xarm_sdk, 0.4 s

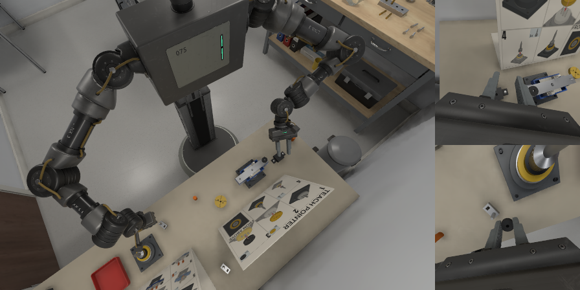R 421 -487 907, 1 0 -100, -8 -100 0, 23. L 476 185 977, 67 -24 -71, -34 -94 0, 35. Base. Camera 617 -207 1837, -36 17 -92, 52 86 -4
right.set_servo_cartesian([421.1, -487.0, 906.7, 179.8, -0.3, -4.4])
right.set_gripper_position(179)
left.set_servo_cartesian([475.9, 185.5, 977.1, -179.8, -45.1, -20.0])
left.set_gripper_position(269)
base.move(0.0, 0.0, 0.0)

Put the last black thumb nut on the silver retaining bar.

right.set_servo_cartesian([430.7, -380.1, 917.9, 179.8, -0.3, 8.6])
right.set_gripper_position(0)
left.set_servo_cartesian([476.2, 185.7, 977.1, -179.9, -45.1, -20.0])
base.move(-0.1, 0.0, 0.0)
